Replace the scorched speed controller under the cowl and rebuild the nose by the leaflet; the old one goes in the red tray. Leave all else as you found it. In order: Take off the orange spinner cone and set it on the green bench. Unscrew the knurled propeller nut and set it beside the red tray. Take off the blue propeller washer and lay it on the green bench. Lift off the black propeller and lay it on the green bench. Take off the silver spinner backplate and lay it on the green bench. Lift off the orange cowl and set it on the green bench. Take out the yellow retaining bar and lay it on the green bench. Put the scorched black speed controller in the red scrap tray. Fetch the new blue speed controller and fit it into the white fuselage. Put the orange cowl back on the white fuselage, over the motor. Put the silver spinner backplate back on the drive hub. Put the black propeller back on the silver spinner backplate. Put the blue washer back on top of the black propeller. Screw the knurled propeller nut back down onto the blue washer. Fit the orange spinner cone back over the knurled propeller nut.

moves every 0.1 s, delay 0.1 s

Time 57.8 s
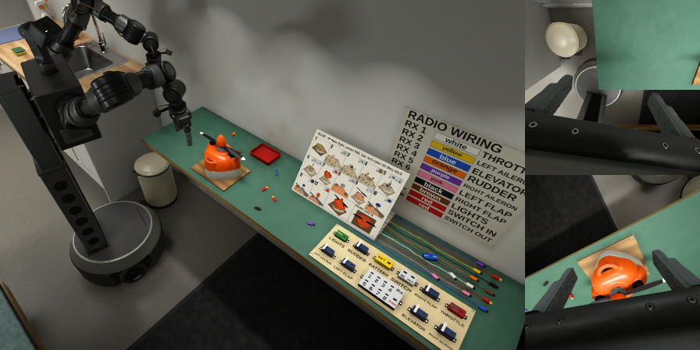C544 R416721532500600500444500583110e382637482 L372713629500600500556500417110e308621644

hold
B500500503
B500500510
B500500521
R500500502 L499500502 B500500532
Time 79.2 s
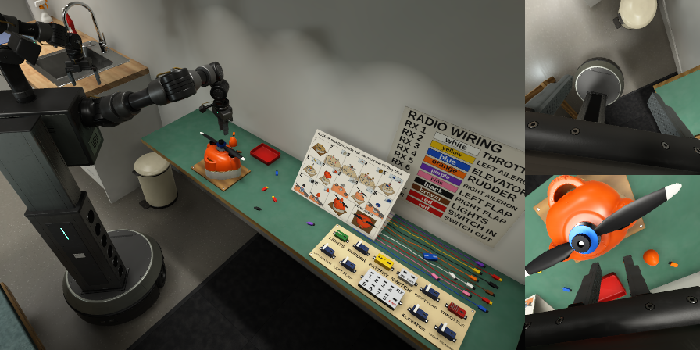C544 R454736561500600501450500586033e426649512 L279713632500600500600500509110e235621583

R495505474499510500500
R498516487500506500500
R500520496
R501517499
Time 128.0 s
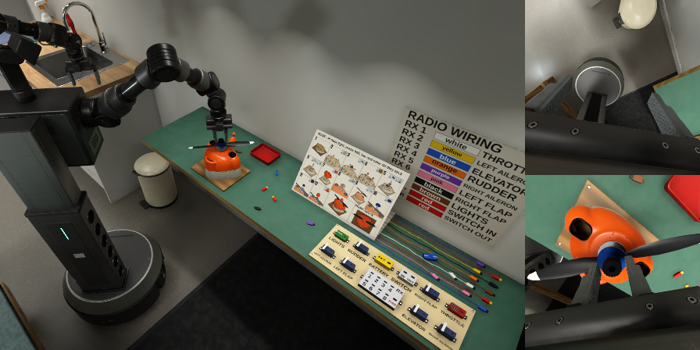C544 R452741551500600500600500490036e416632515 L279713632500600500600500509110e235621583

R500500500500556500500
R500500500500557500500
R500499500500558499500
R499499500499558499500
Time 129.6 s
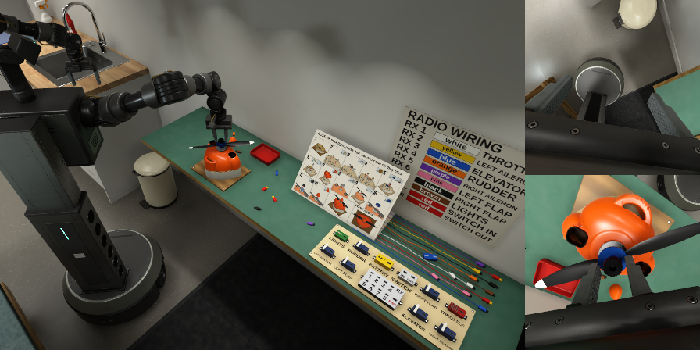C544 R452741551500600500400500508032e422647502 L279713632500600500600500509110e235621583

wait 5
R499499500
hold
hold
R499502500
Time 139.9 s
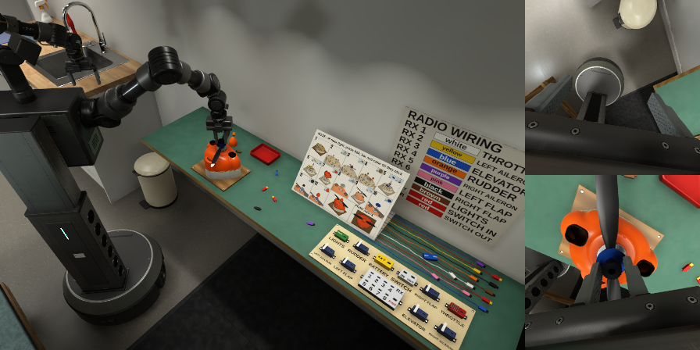C544 R452743551500600500599500488031e417633515 L279713632500600500600500509110e235621583

R500499500499554500500
R499498500499553500500
R499498500500553500500
R499498500500553500500
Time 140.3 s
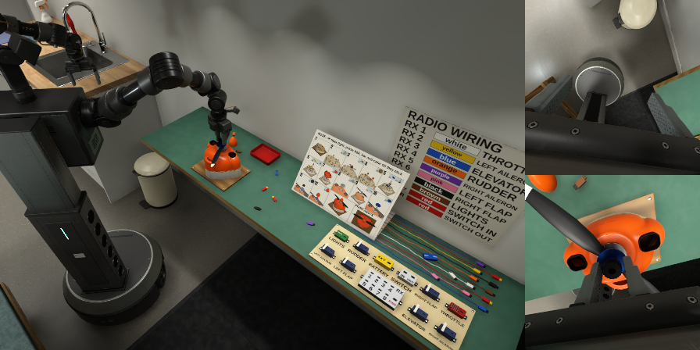C544 R453742551500600500561500421031e418636512 L279713632500600500600500509110e235621583

R500498500500552500500
R500498500499548500500
R500499500500541500500
R499500500500525500500
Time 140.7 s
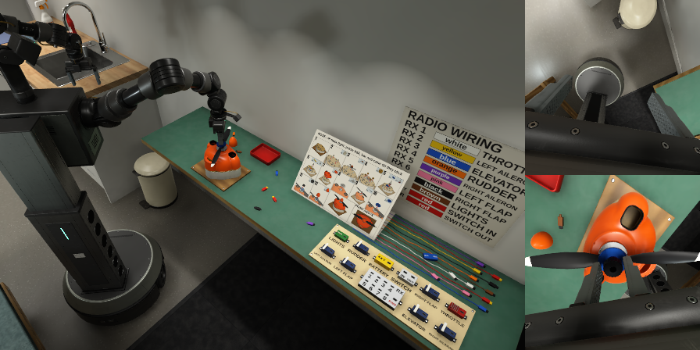C544 R452741551500600500484500401031e419640508 L279713632500600500600500509110e235621583

hold
hold
R500499500
hold
R500500500500500500497
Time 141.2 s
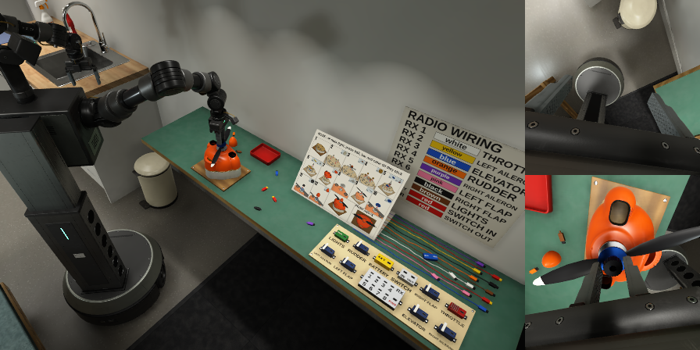C544 R452741551500600500470500405031e419640507 L279713632500600500600500509110e235621583

R500500499500500500496
hold
hold
R499500500500500500497
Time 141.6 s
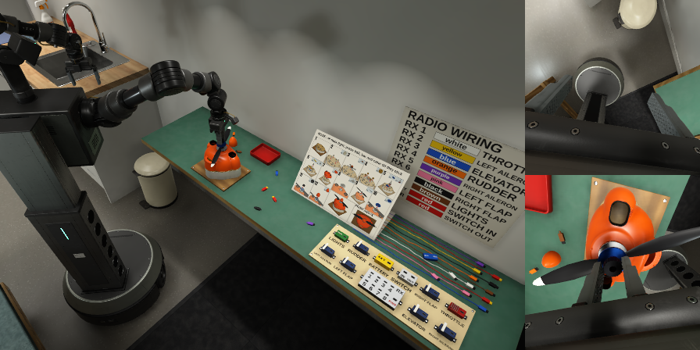C544 R452741551500600500470500405027e419640507 L279713632500600500600500509110e235621583

hold
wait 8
R500499500500500500496
R500499500500498500500
R500499500500486500500
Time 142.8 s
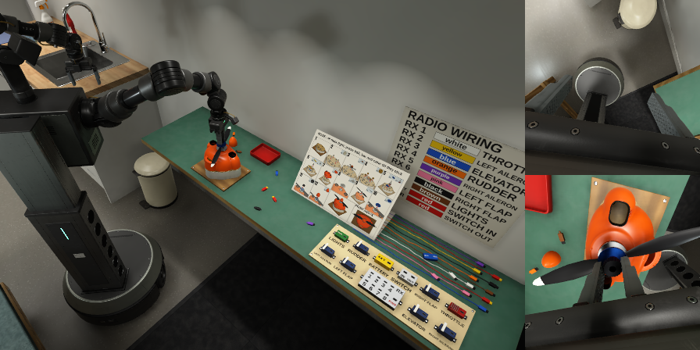C544 R452741551500600500470500405025e419640507 L279713632500600500600500509110e235621583

R500499500500472499500
R500499500500461499500
R499499500500454500500
R499499500500452500500
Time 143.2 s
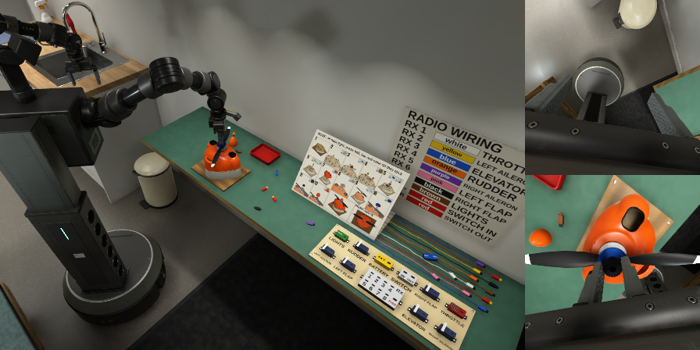C544 R452741551500600500521500402026e418637509 L279713632500600500600500509110e235621583

R500500500500452500500
R500500500500453500500
R500500499500452500500
R500499499500452500500
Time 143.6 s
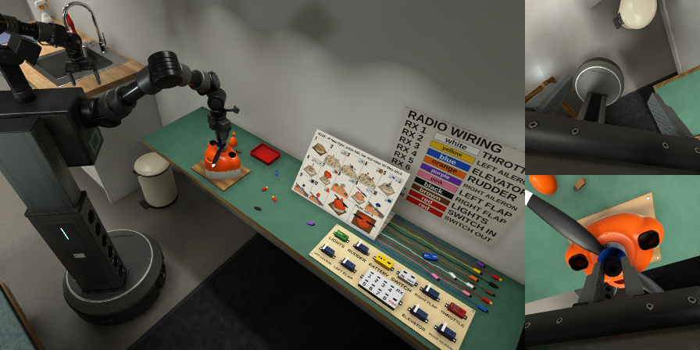C544 R452741551500600500573500432025e417635512 L279713632500600500600500509110e235621583

R500499499500452500500
R500499500500453500500
R500500500500453500500
R500500499500453500500e498495506
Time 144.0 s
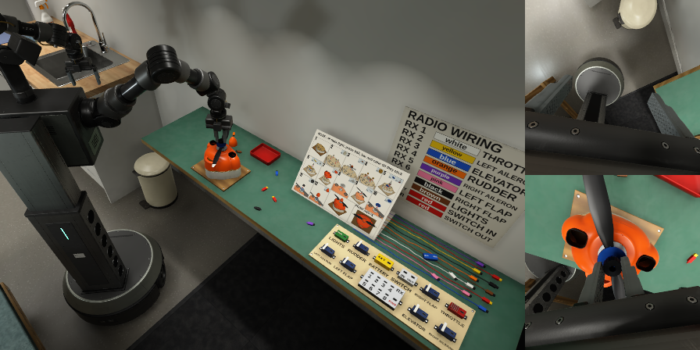C544 R452741551500600500600500502026e415631516 L279713632500600500600500509110e235621583

R501500499500452500500
R501500500500452500500
R500500500500453500500
R500500501500456500500
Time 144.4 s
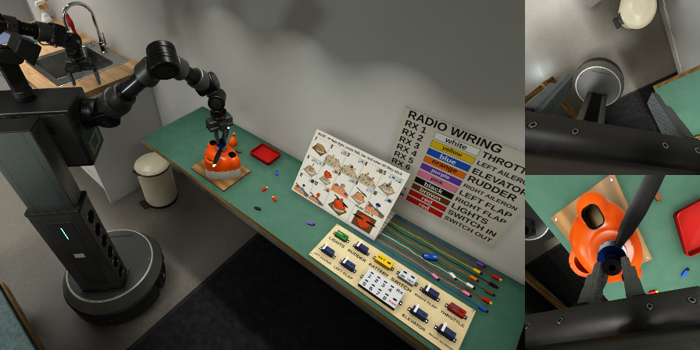C544 R452741551500600500581500558026e415629519 L279713632500600500600500509110e235621583

R500499500500464500500
R500499500501478500500
hold
R500500500500498500500
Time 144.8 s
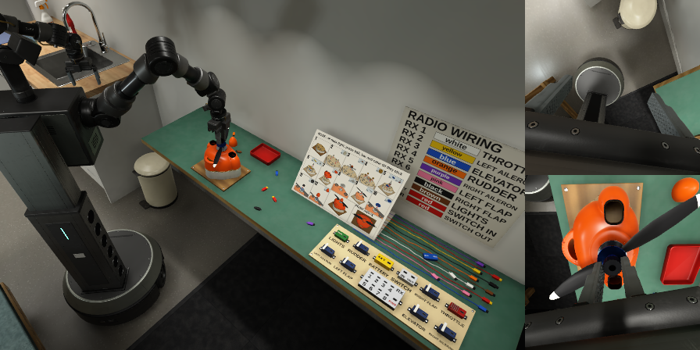C544 R452741551500600500550500587025e414628522 L279713632500600500600500509110e235621583

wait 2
R500499500
hold
R500498500
hold
R500497500
hold
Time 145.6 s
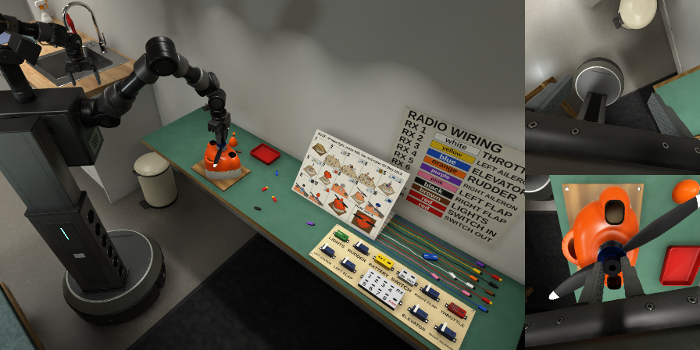C544 R452741551500600500549500587025e414628522 L279713632500600500600500509110e235621583

hold
hold
hold
R500494500500501500508
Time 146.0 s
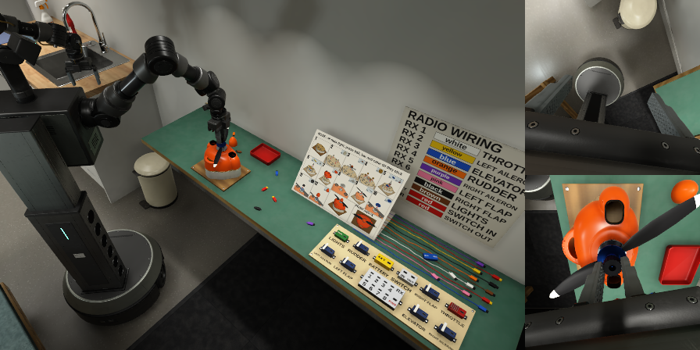C544 R453740551500600500549500587025e413627522 L279713632500600500600500509110e235621583

R501489500500504500500
R506488502500511500500
R511490504500519500500
R516494506500527500500
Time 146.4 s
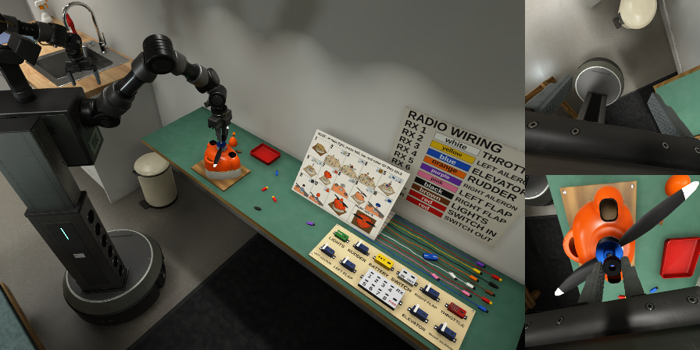C544 R454736551500600500559500581025e412626522 L279713632500600500600500509110e235621583

R519498508500533500500
R521502508500536500500
R521504508500535499500
R520506508500536499500
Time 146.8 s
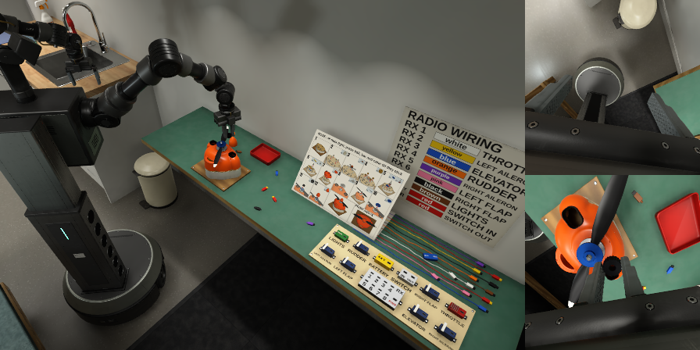C544 R462736554500600500589500545025e416630523 L279713632500600500600500509110e235621583

R520508508500536500500
R520513508500535500500
R521517508500535500500
R521523507500536499500
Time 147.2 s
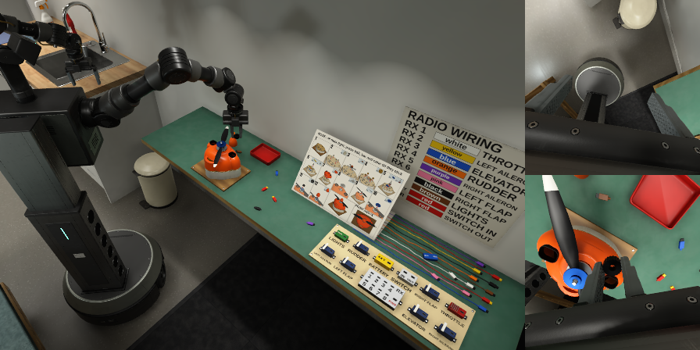C544 R471740558500600500600500494025e422638525 L279713632500600500600500509110e235621583

R520528507500536499500
R520539507500535499500
R519548507500532499500
R515556505499525500500
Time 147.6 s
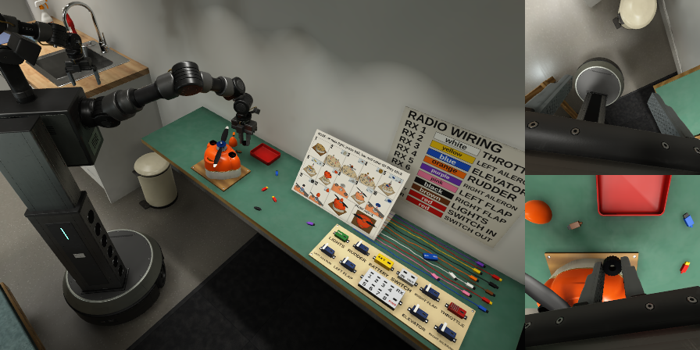C544 R480754560500600500584500445025e430652529 L279713632500600500600500509110e235621583

R510557504500517499500
R505550503500509499500
R501539501
R499525499500501499500
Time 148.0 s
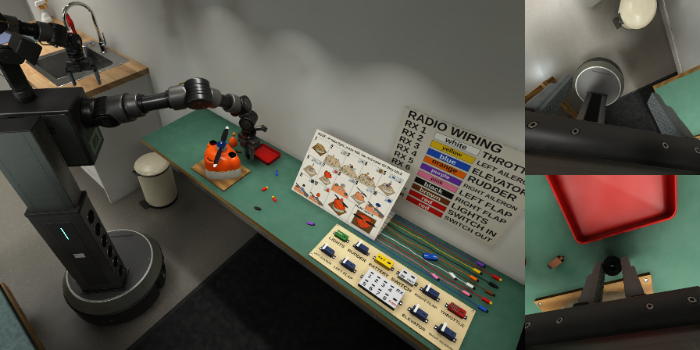C544 R484778562500600500570500428025e437673535 L280713632500600500600500509110e235621583

R499513499
R500505500
hold
hold
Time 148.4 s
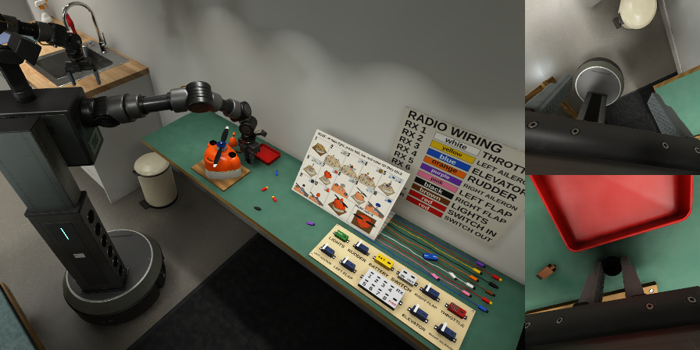C544 R484782562500600500569500428025e437675536 L279713632500600500600500509110e235621583

hold
R500501500500500500513
hold
hold
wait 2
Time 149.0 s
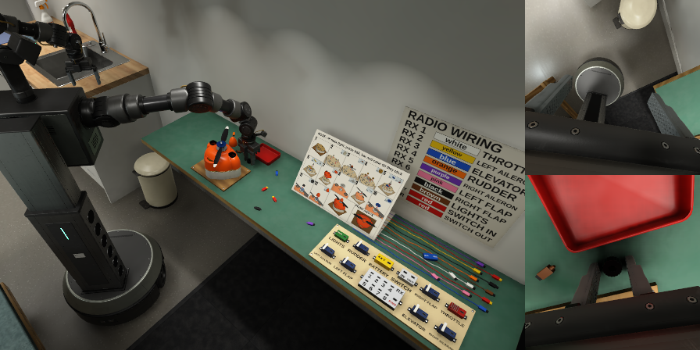C544 R484782562500600500569500428038e437675536 L279713632500600500600500509110e235621583

hold
hold
R500489500
R499477500
R497462498500501500500e496478488
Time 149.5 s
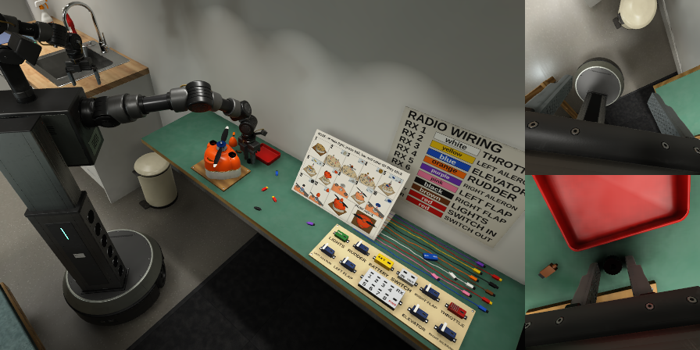C544 R484778562500600500569500428038e437672534 L280713632500600500600500509110e235621583

R493451497500504500497
R486444495500509501500
R478444492500514501497
R470447489500521500500
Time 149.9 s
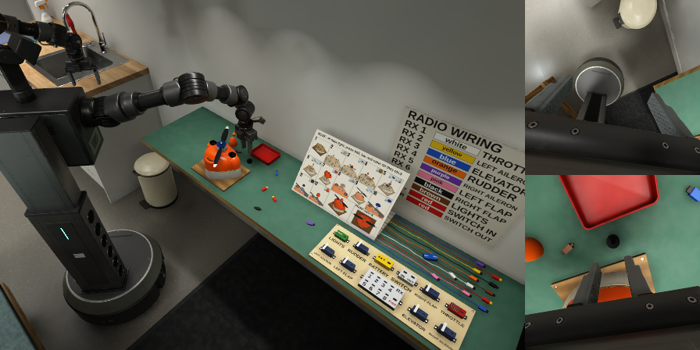C544 R478756560500600500560500420032e432657526 L279713632500600500600500509110e235621583

R463452486500526500500
R458462484500529501500
R456471483500530501500
R460482485500527501500
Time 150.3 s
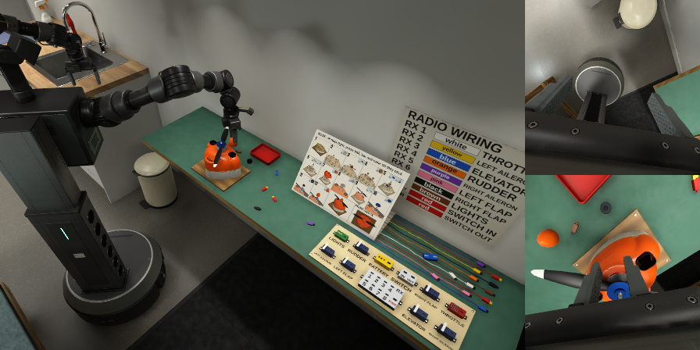C544 R464741555501600500529500404032e426647514 L279713632500600500600500509110e235621583

R468493489500522501497
R481505493500514502496
R491513497500507501500
R497516500
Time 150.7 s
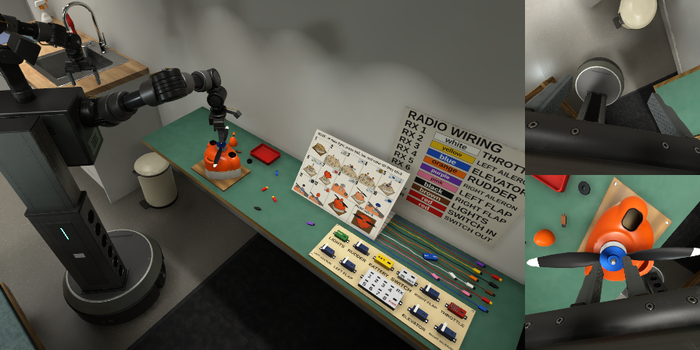C544 R453740551500600500502500400028e421645503 L279713632500600500600500509110e235621583

R499515500500501500497
R499509499
R499503499500500500497
hold
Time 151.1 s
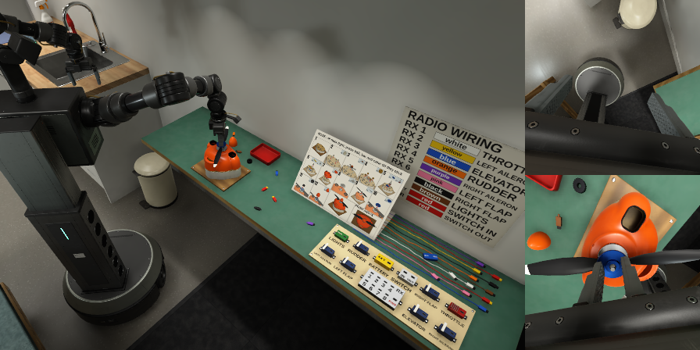C544 R452744551500600500501500400022e422648503 L279713632500600500600500509110e235621583

R499499500500500500497
hold
R500500500500500500497
hold
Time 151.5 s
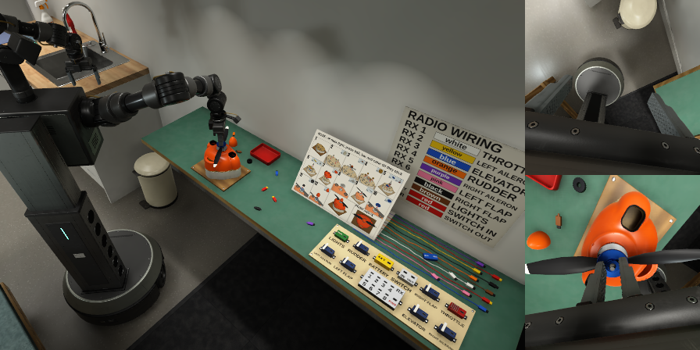C544 R452744551500600500501500400019e422648503 L279713632500600500600500509110e235621583

R500497500
R500493500
R500490500
R500489500
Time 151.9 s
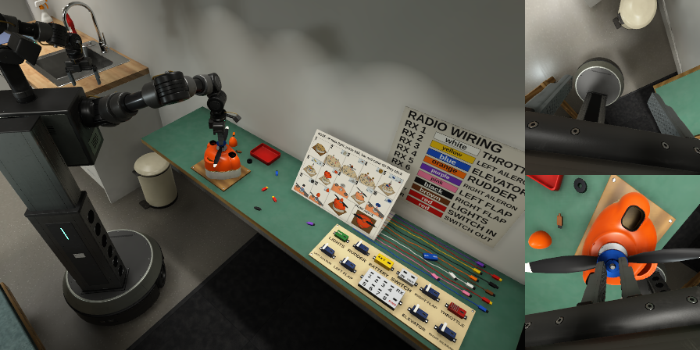C544 R452742551500600500501500400019e422647503 L279713632500600500600500509110e235621583

R501487501
R503483502500501500500
R511487506500503500500
R522496512500505500500
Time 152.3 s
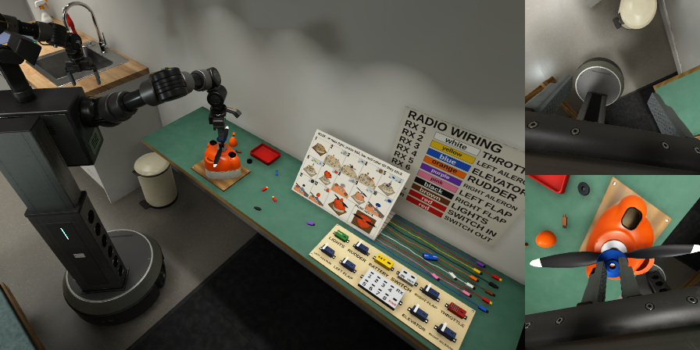C544 R454736552500600500499500400019e421644504 L279713632500600500600500509110e235621583

R532510522500508500500
R539523531499510500500
R538533537499511500500
R533539541500511500500
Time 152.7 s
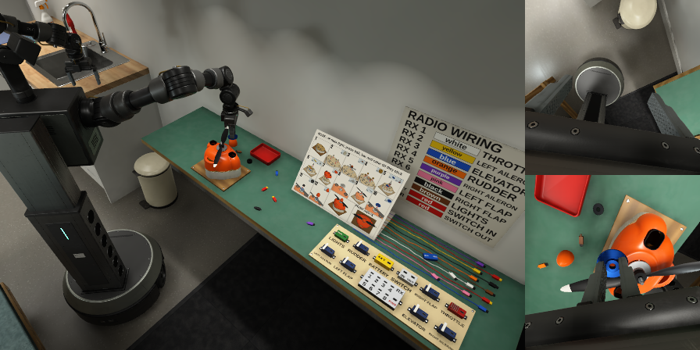C544 R467741561500600499488499401019e427649515 L279713632500600500600500509110e235621583

R525542543501511499500
R519543544500511499500
R513542541500510499500
R508540534500507499500
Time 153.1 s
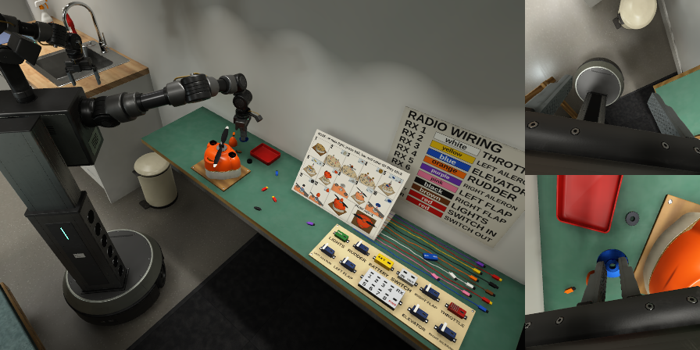C544 R478759579499600500473499404019e435666536 L279713632500600500600500509110e235621583

R506537530501506499500e504553528
R503535522501505499500e501555522
R500535514500503499500
R500528508
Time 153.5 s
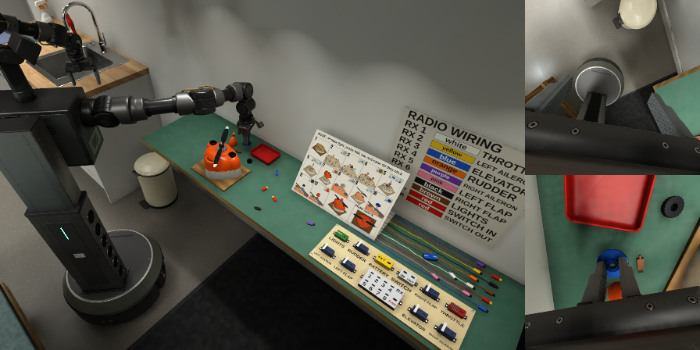C544 R480774590499600500465500406019e437687549 L279713632500600500600500509110e235621583

R500517504
R500507501500500500500
hold
R500500500
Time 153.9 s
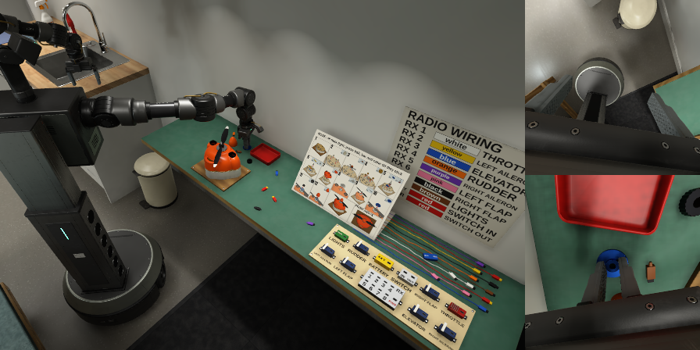C544 R480781591500600500464500407019e437697552 L279713632500600500600500509110e235621583

hold
hold
R500500500500500500514
hold
hold
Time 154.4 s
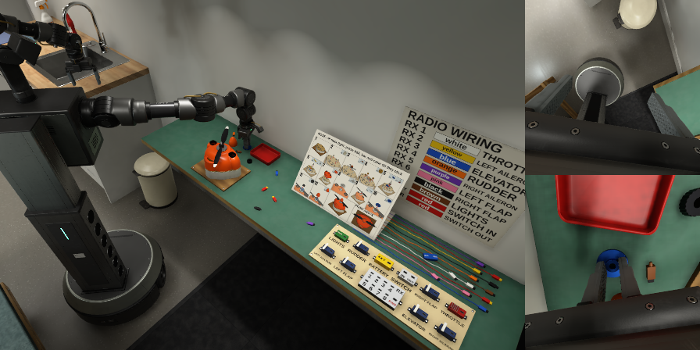C544 R480781591500600500464500407022e436698553 L279713632500600500600500509110e235621583

hold
hold
hold
R499488499
R499475498500501500500
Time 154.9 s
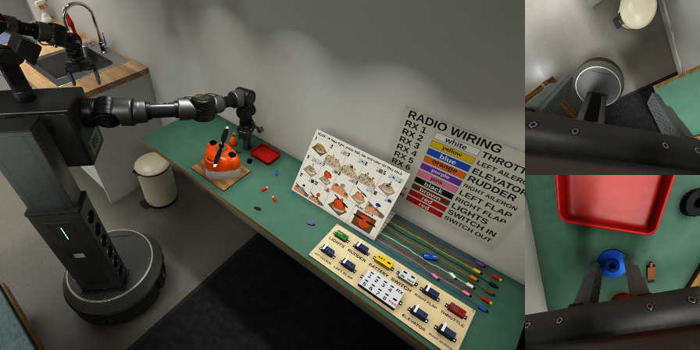C544 R480781591500600500465500407033e436698553 L279713632500600500600500509110e235621583

R500458493500505499500e502459486
R499447487500510500505e501441479
R496442476500516500500e496429472
R492446467500523500500e492436466
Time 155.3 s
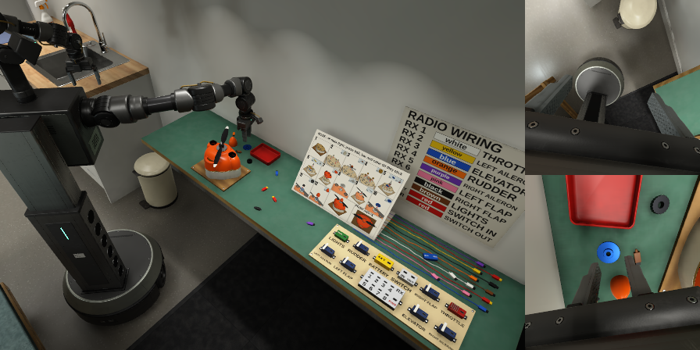C544 R480763587501600500455500411038e437682547 L280713632500600500600500509110e235621583

R488452458500530501500e489445458
R485458455501535501500e488457452
R480467456500537501500e486466452
R474474459500538501500e485474451
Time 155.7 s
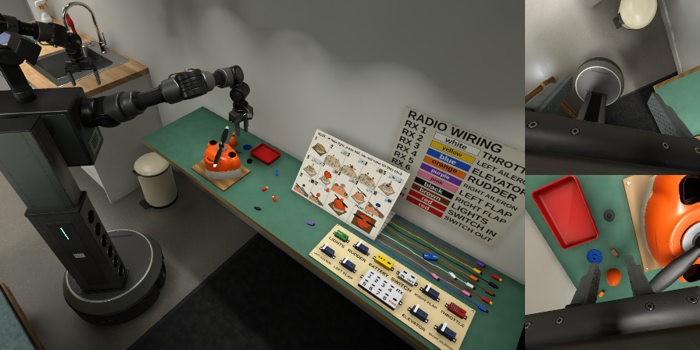C544 R474744571501600500421501439038e433658530 L279713632500600500600500509110e235621583

R468481463500538501500e484479454
R465488467500537500500e483483457
R465497473500533500500
R467505479500528501497
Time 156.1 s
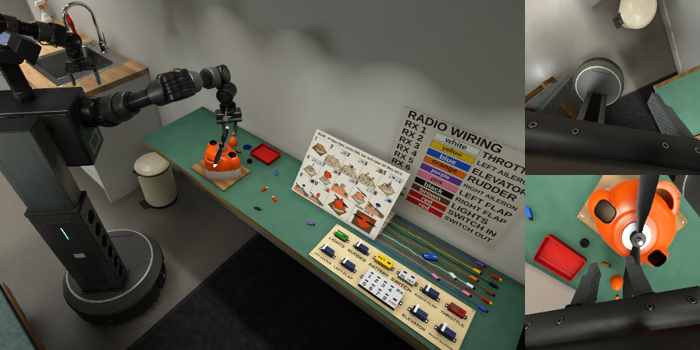C544 R461737556501600500401501488038e426649511 L279713632500600500600500509110e235621583

R478514488500518501496
R488521494500510501500
R496521499500504501497
R499517500
